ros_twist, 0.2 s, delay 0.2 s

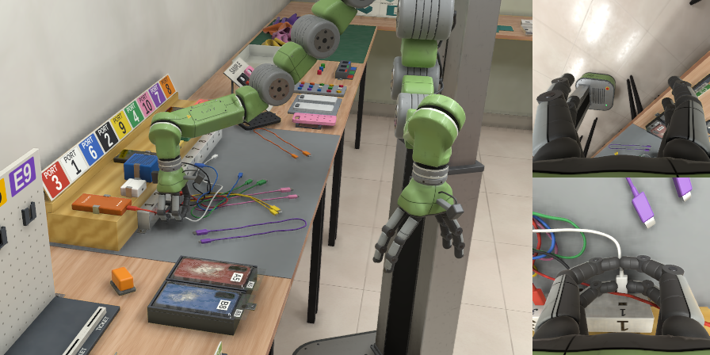R 578 -110 21, -8 1 -100, 48 88 -3, 0, tips 18 -8 132, 18 5 131, -18 14 129, -18 -13 130. L 249 578 255, 0 0 -100, 100 10 0, 126, tips 18 74 147, 18 -74 147, -18 -74 147, -18 74 147. Base. Camera 847 1561 893, -27 -87 -41, -96 28 3

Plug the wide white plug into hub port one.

right_twist: {linear: {x: 0.019, y: -0.012, z: 0.000}, angular: {x: 0.00, y: 0.00, z: 0.00}}
right_gripper: {position: 0.000}
right_thumb: {thumb_x: 0.000, thumb_y: 0.000, thumb_z: 0.000}
right_index: {index_x: 0.000, index_y: 0.000, index_z: 0.000}
right_middle: {middle_x: 0.000, middle_y: 0.000, middle_z: 0.000}
right_ring: {ring_x: 0.000, ring_y: 0.000, ring_z: 0.000}
left_twist: {linear: {x: 0.000, y: 0.000, z: 0.000}, angular: {x: 0.00, y: 0.00, z: 0.00}}
left_gripper: {position: 0.126}
left_thumb: {thumb_x: 0.000, thumb_y: 0.000, thumb_z: 0.000}
left_index: {index_x: 0.000, index_y: 0.000, index_z: 0.000}
left_middle: {middle_x: 0.000, middle_y: 0.000, middle_z: 0.000}
left_ring: {ring_x: 0.000, ring_y: 0.000, ring_z: 0.000}
cmd_vel: {linear: {x: 0.000, y: 0.000}, angular: {z: 0.00}}
